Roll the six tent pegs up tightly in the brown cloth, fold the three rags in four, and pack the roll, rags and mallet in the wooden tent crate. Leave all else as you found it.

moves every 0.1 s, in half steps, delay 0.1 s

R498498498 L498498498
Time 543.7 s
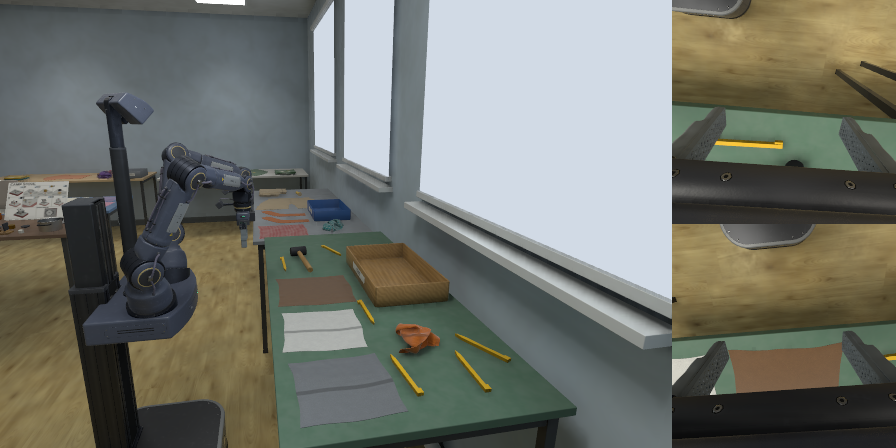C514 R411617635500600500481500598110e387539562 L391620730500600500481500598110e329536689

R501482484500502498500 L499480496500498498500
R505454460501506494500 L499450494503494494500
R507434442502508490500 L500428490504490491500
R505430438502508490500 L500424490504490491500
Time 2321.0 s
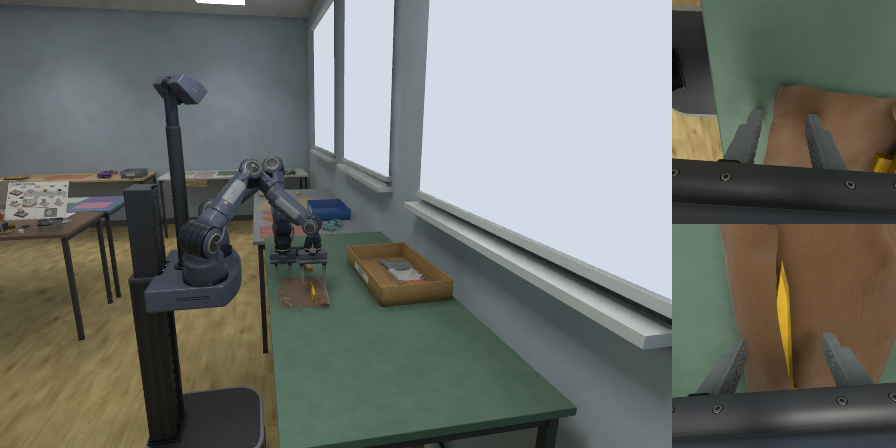C514 R477657631500600500401500485072e417549644 L444668664500600500599501514042e429553716

R460500462500500500494
R457504466
R457504466500500500493
R457504466
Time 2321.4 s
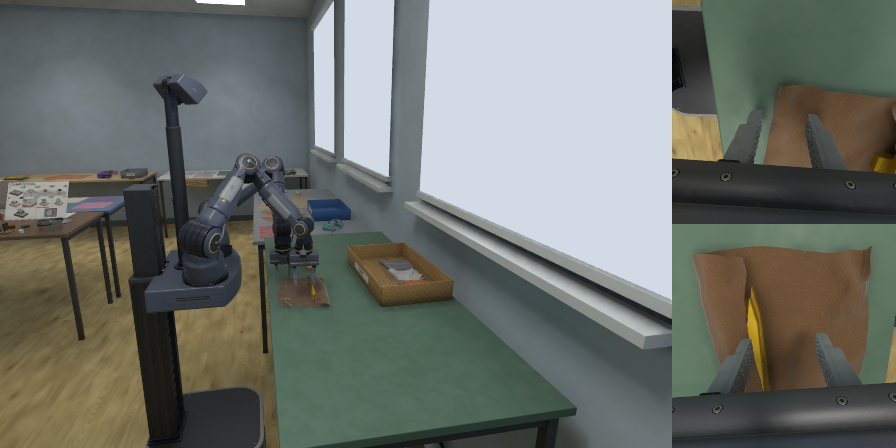C514 R469657623500600500401500485059e414544641 L444668664500600500599500514042e429553716

R458504464500500500493
R457502466
R457504466500500500497
R459510468
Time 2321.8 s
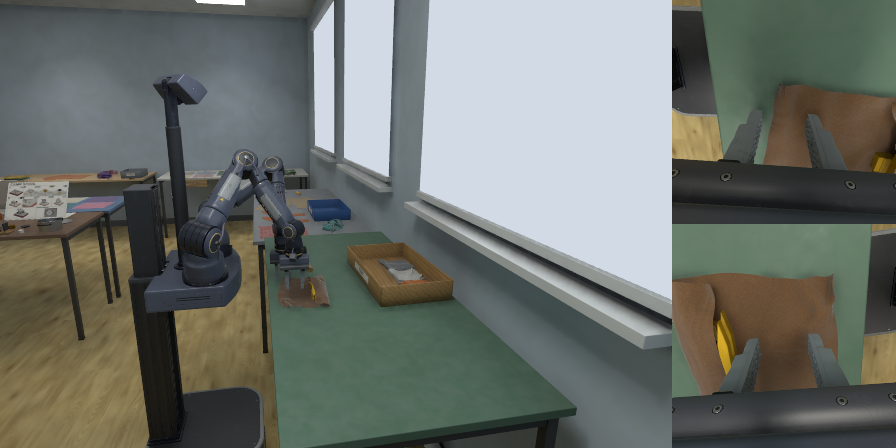C514 R460657616500600500401500485045e413540637 L444668664500600500599500514042e429553716

R462516473
R467526480
R472538485
R481530490
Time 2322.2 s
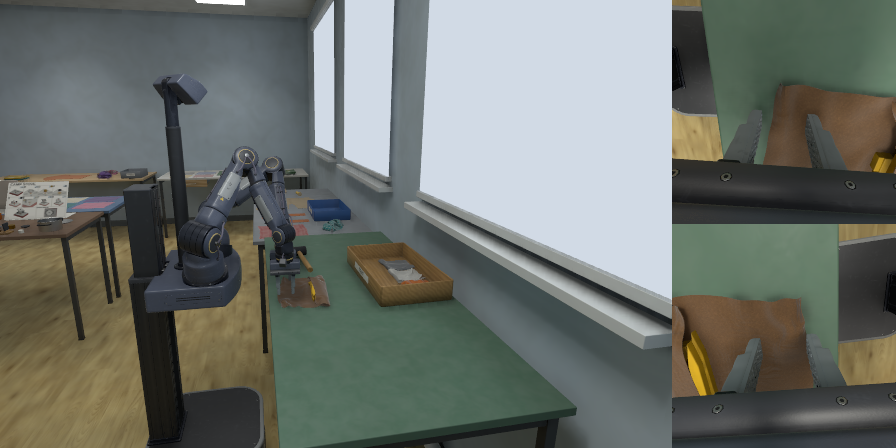C514 R452661611500600500401500485042e415537634 L444668664500600500599500514042e429553716

R491512494
hold
hold
R500506500 L498500500
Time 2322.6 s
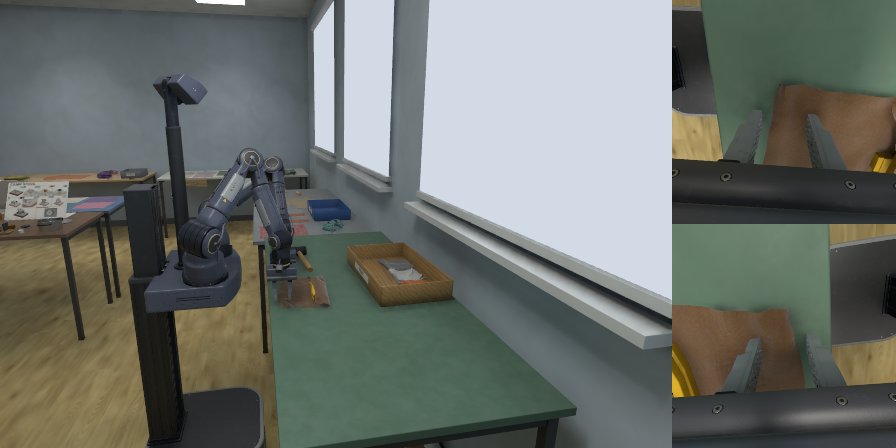C514 R450665610500600500401500485042e419538633 L444668664500600500599500514042e429553716

R500514500 L498502500
R498516500
R498514500 L498502500500498498500
R498508500
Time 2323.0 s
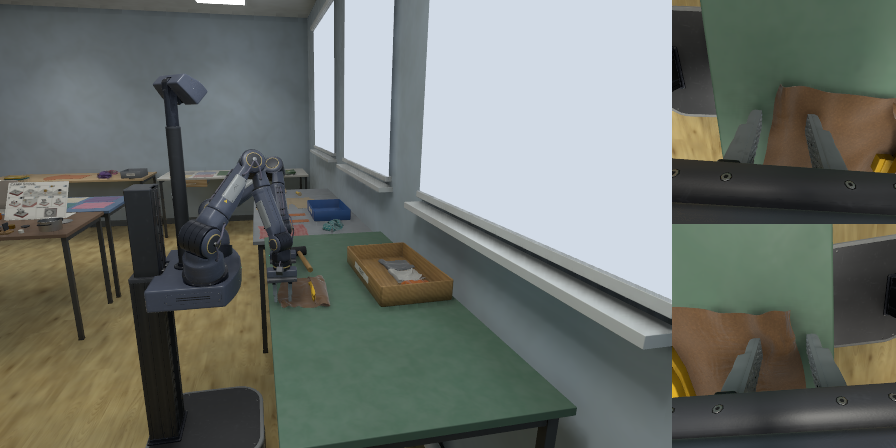C514 R450668610500600500401500485042e421540633 L444669664499600500599501514042e429554716

hold
hold
hold
R498502498 L496502497
R498506498 L496504497
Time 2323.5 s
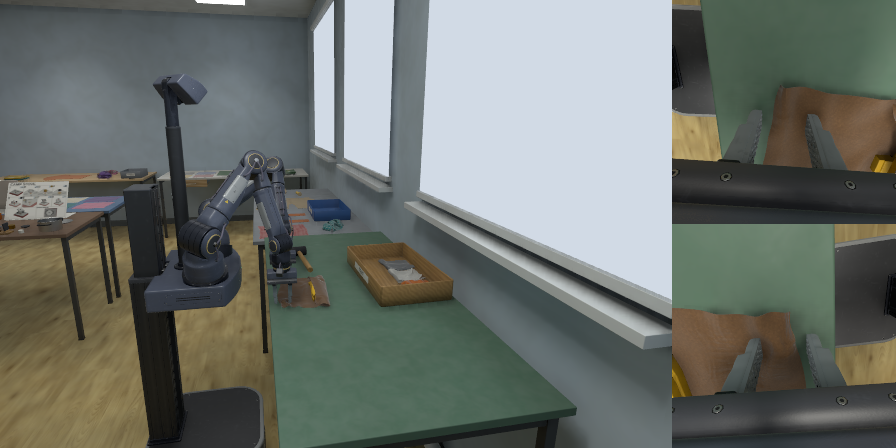C514 R450669610500600500401500485042e422540633 L444669664500600500599500515042e429553716

R498506498 L498506498
R498506498 L498506500502502500500
hold
L498500500500500500500
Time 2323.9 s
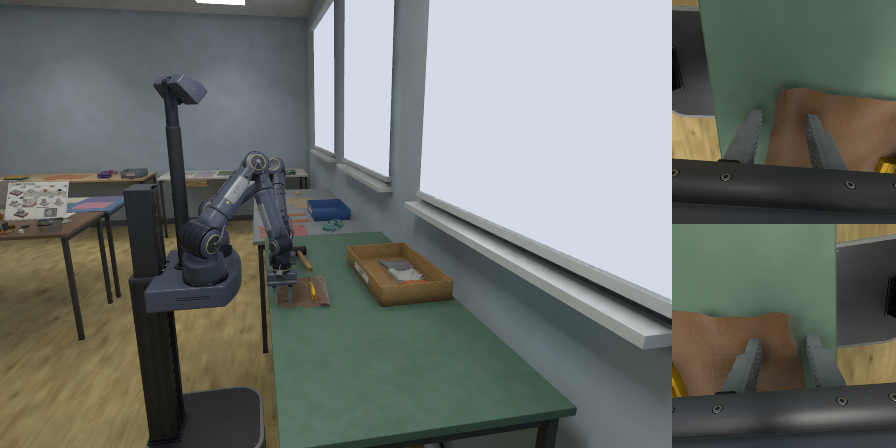C514 R450670610500600500401500485042e424541632 L443670664500600501599500514042e430554715

hold
hold
R498500500
R498502500 L498502500
R498504500
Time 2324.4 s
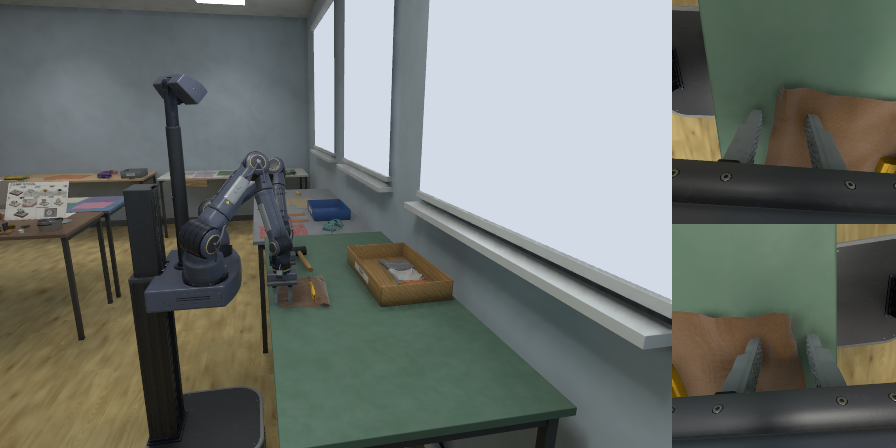C514 R450670610500600500401500485042e424541632 L444670664500600500599500514042e430554715

R498504498 L498504500
R498504498500500502500
hold
R498504500500500502496 L498504500500500502497
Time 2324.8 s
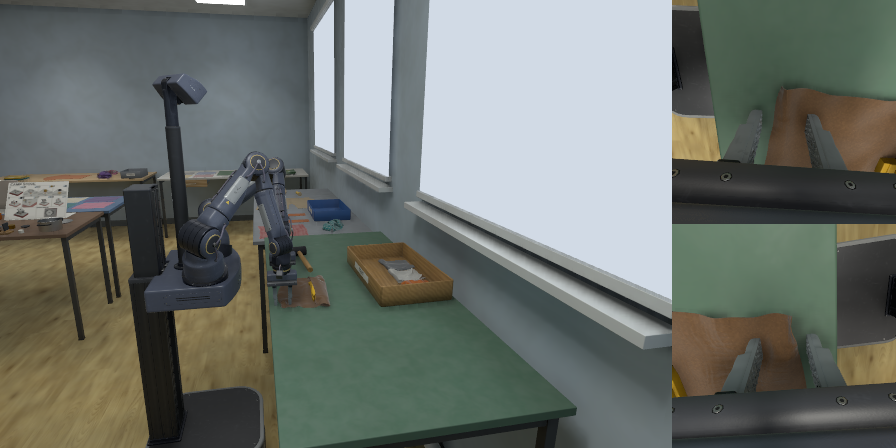C514 R450671610500600500401500485042e425541632 L444671664501600500599499514041e430554715

L498502500
R500504498500500500492 L500502500500500502493
L502502500
R500502500500500502495 L500502498500500500496
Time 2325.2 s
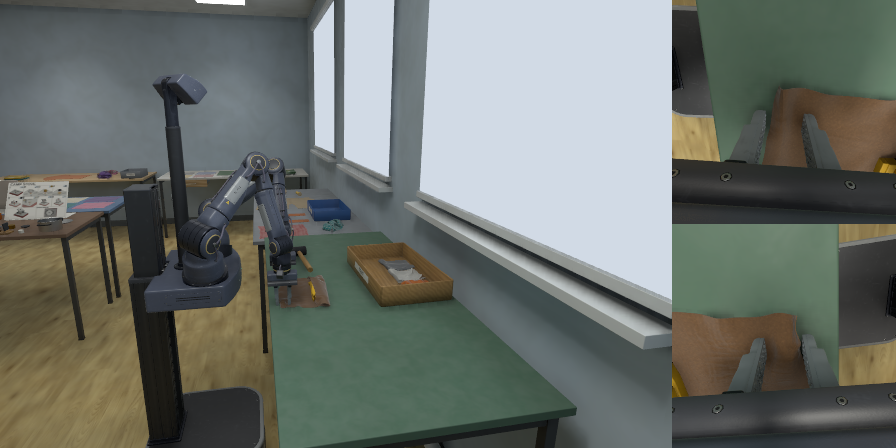C514 R450671610500600500401500485034e424542632 L444670664500600500599500514034e430555716

R502502500 L502502498
R502502500500500502497 L502502500500500500495
R502504498 L504504501
R502504498500500500496 L502502500500500502497
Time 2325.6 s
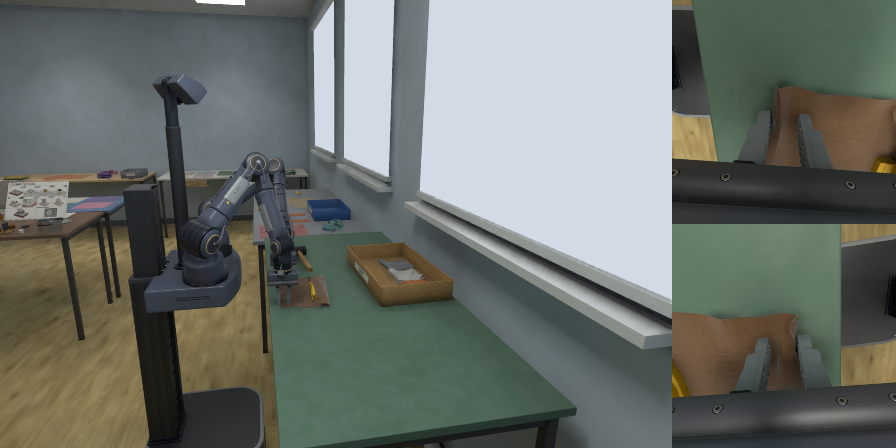C514 R451671610500600500401500486026e424542633 L445670664500600500599500514025e430555716

R504504499 L504502501
R504502499500500500497 L502504500502500500496
R504502501 L502504498
R502502500500500500496 L502502498500500500496
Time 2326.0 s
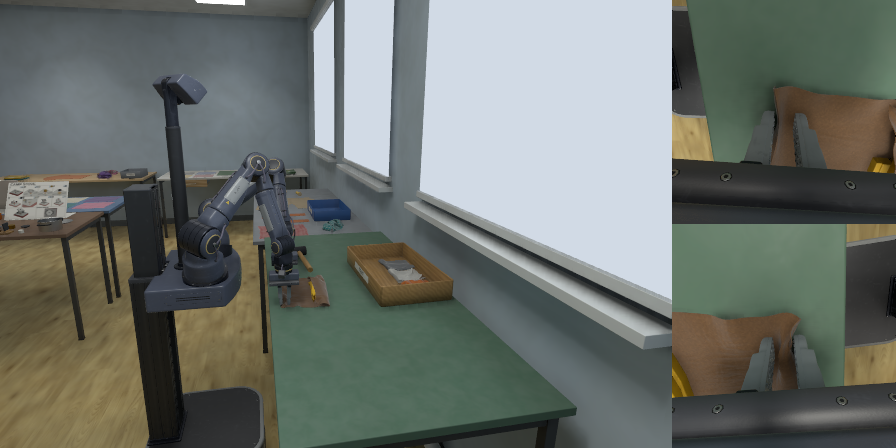C514 R452671610500600500401500486019e424542633 L446670665500600501599500514018e430555716

R504504501 L504502501
R504504499500500500496 L502502500500500502497
R504502499 L502504498
R502502498500500502497 L502504498500500500497
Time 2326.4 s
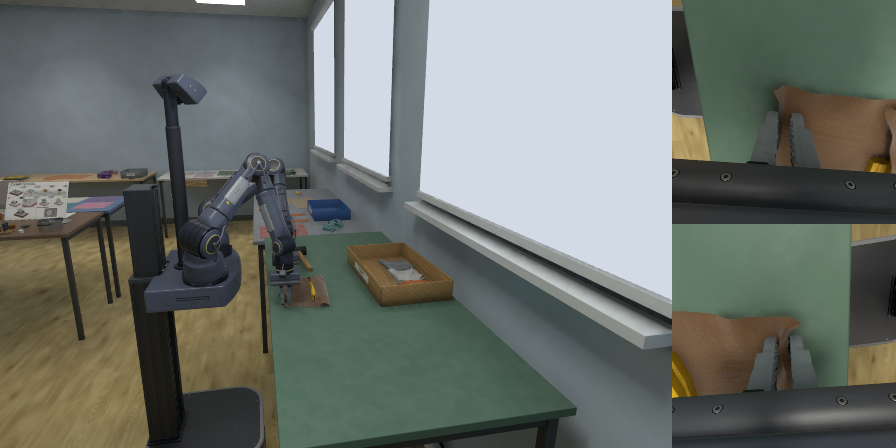C514 R453671610500600499401500486012e424543634 L446670665500600500599500514011e430555716

R504502501 L504504499
R502504500500500500497 L504502501500500500497
R504504499 L504502501
L504504499
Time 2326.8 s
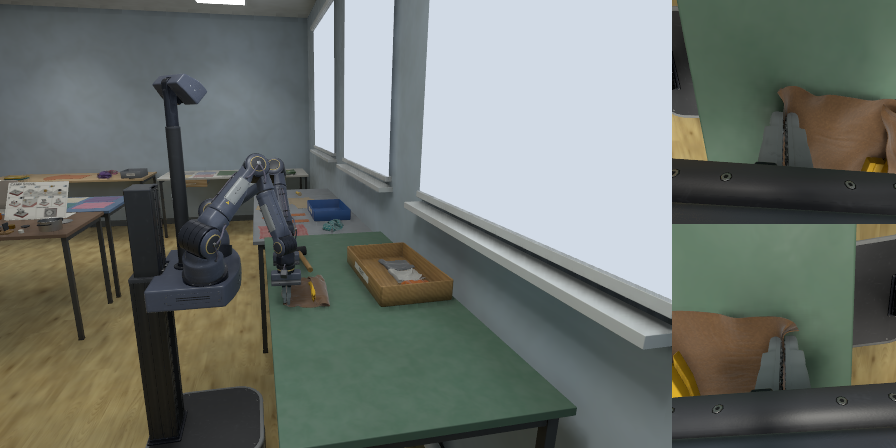C514 R454671610500600499401500486003e424543634 L447670665500600500599500514002e430555716

R504502499
R504504499 L502502498
R504504499 L504502499
hold
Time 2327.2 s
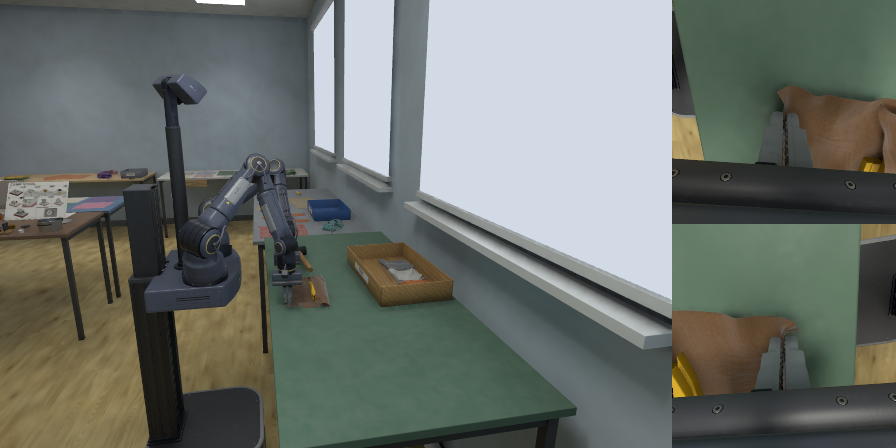C514 R455671610500600499401500486003e425544634 L448670665500600500599500514002e430556716

R502502500
hold
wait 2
R498502498500498500497 L500504500500500500497
hold
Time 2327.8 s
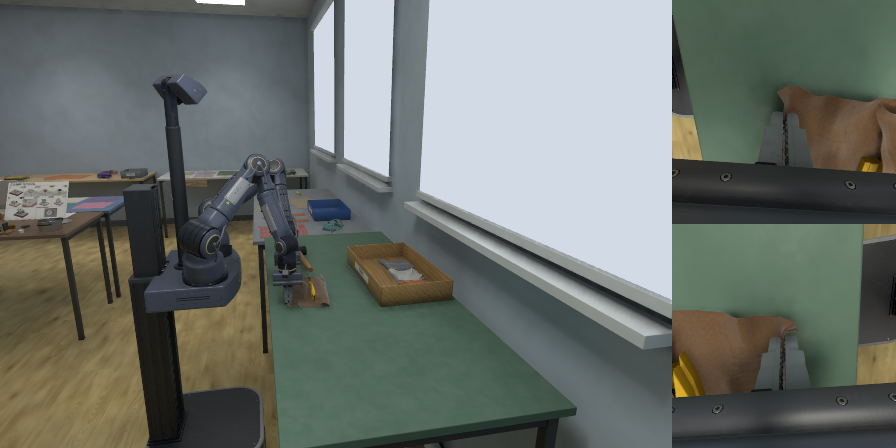C514 R455671611500600499401500486003e425544635 L449670665500600500599500514002e431556716

hold
hold
hold
hold
R500494498 L496494499
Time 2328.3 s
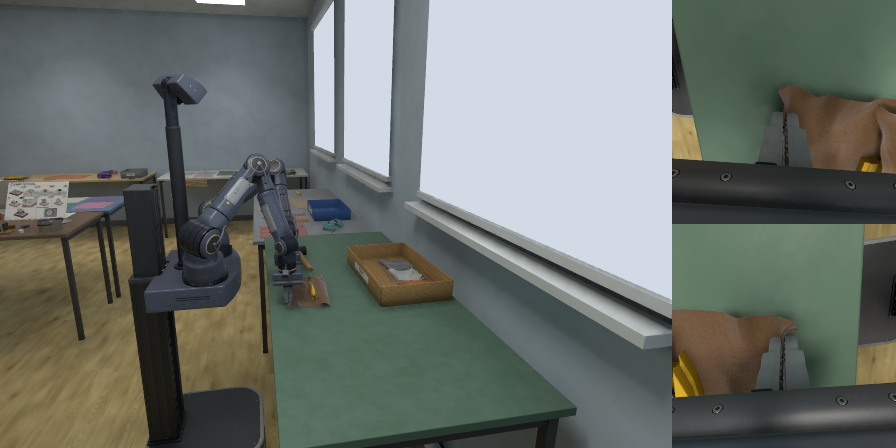C514 R455671610500600499401500485002e425544634 L449670665500600500599500514002e431556716

R500484498502502500500 L496486499
R500478498 L494478499
R498476498 L494476499
R500476498 L496476499
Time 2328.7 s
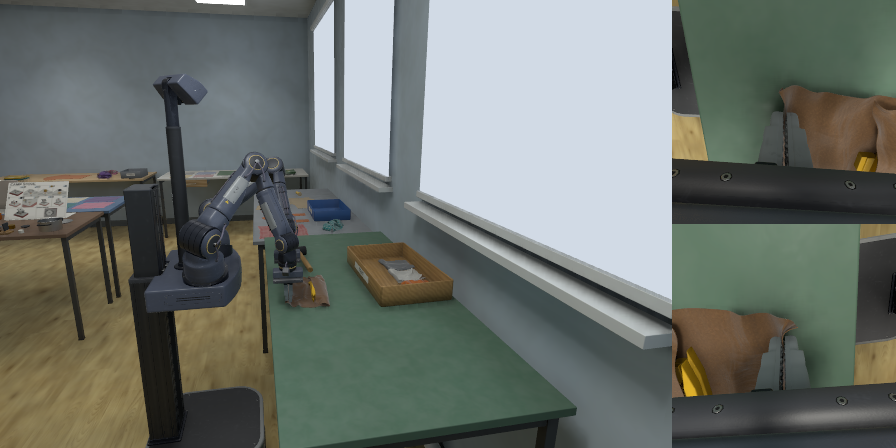C514 R456667610500600500401500486002e423542634 L448667665500600500599500514002e429554717

R502478498 L500478500
R504478499 L504476499500498500500
R506478499 L506478499
R506478499 L506478501
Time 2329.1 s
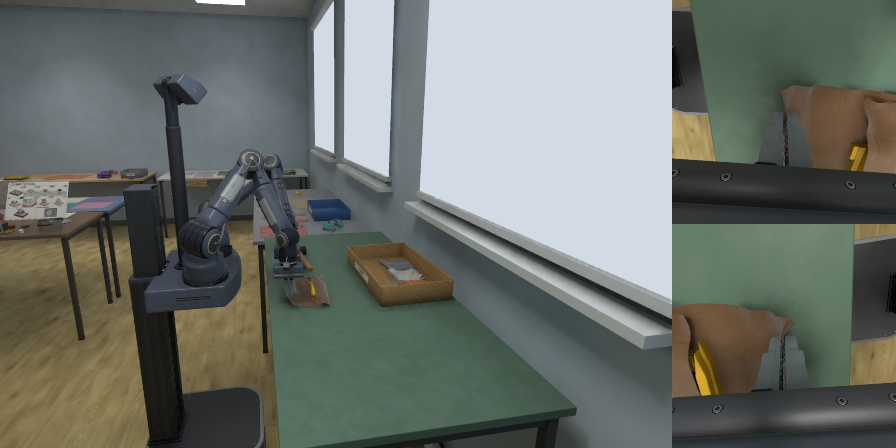C514 R456663610500600500401500486002e419540634 L449663665500600500599500515002e426551717

R506478501 L506478501
R506478501 L504478499
R506478499 L506478499
R508480499 L508480499
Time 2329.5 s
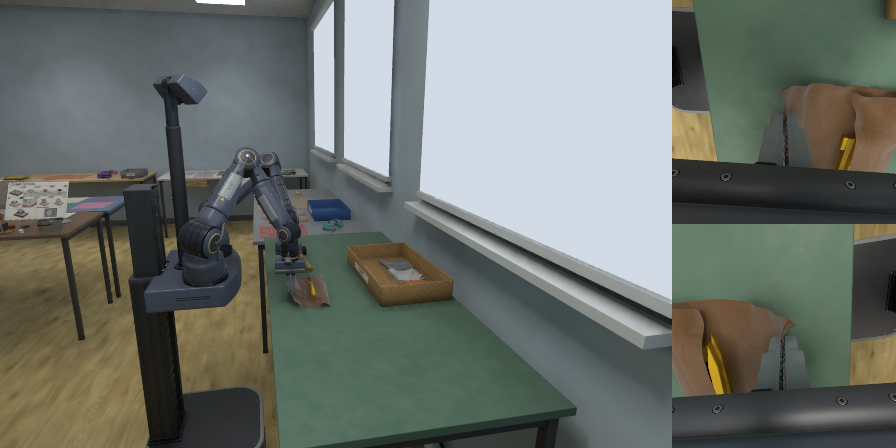C514 R458658611500600500401500486002e416538634 L450658665500600500599500515002e424548718

R508482499 L510482502
R512482500 L512482502
R514484503 L514484501
R516484501 L514484501
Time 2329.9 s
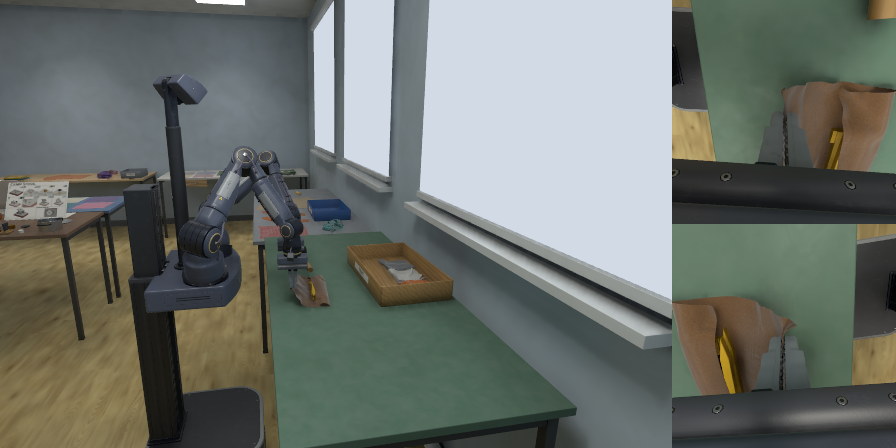C514 R461654611500600500401500486002e414537634 L453654666500600500599500515002e422547719

R514484501 L516484501
R514484501 L514484501
R514484501 L514484501
R516486501 L514484501
